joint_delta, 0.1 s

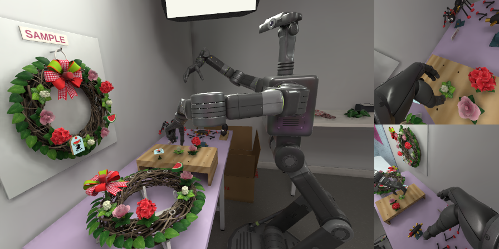R joints 106 53 -66 68 -66 91 -171, 500 -292 376, -21 43 -88, 90 43 0, 96, tips 15 -12 123, 21 106 124, 4 106 125, -13 107 122, -28 104 102. L joints 94 43 -100 106 66 -53 43, 501 110 69, -1 0 -100, -87 50 1, 48, tips 15 -15 125, 23 -78 126, 6 -78 126, -10 -40 66, -21 -39 60. Torso joints 364. Base. Camera 170 911 404, 31 -91 -27, -95 -30 -7

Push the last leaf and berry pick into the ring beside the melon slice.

L488503497505476508512491t500495500i500505500m500506500r500500500l500500500 B500500500
